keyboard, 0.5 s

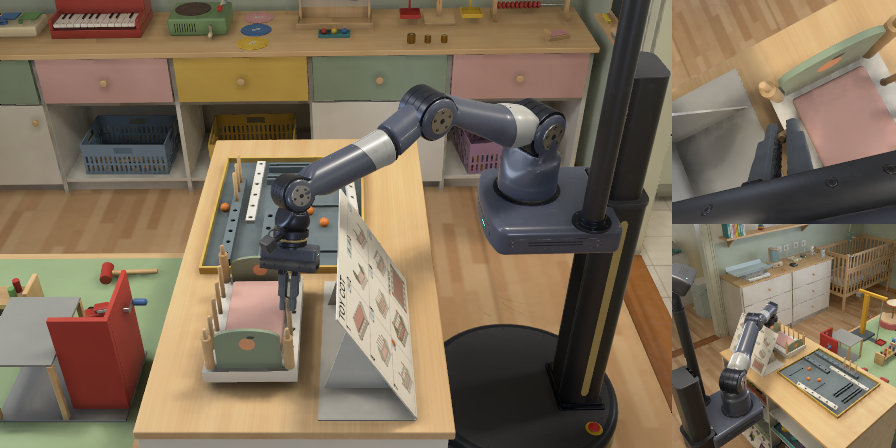R -118 1034 1181, -7 91 -41, -98 1 19, 9. Base. Camera 1196, -1 58 81, 100 2 0

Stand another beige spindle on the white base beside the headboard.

> d1 f15 s3 x9
